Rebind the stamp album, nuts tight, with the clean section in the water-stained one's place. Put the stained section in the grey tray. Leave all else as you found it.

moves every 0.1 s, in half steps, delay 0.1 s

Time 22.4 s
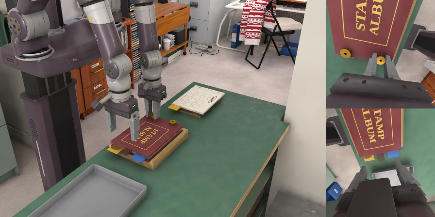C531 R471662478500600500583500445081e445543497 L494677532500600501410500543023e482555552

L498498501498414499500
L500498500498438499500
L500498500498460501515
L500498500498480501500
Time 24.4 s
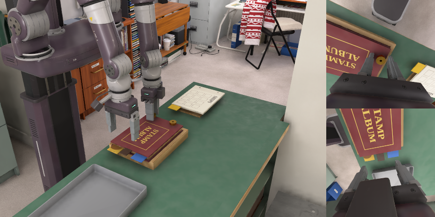C531 R471662478500600500583500445081e445543497 L493677531500600500536500593038e481554552

L501498502499610498462
L499500502499570498500
L499498502500526500500
hold
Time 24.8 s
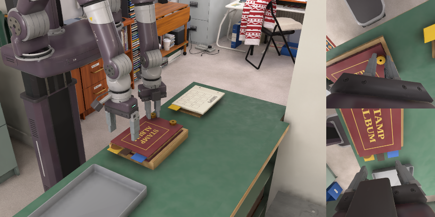C531 R471662478500600500583500445081e445543497 L494677532500600500594500534025e481554552

L499498502500490500500
L499498502500450500500
L499498502500406500500
Re500502500 L498498501498386501500e504498493
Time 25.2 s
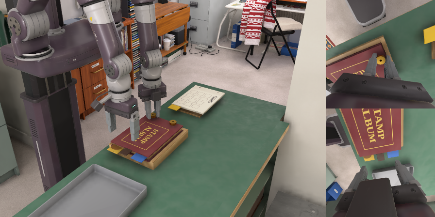C531 R471662478500600500583500445081e445543497 L494677532500600500588500547024e481554552

L498498501499382502500
L498498501499382502500
L498498501498380501500
L498498501498380501500
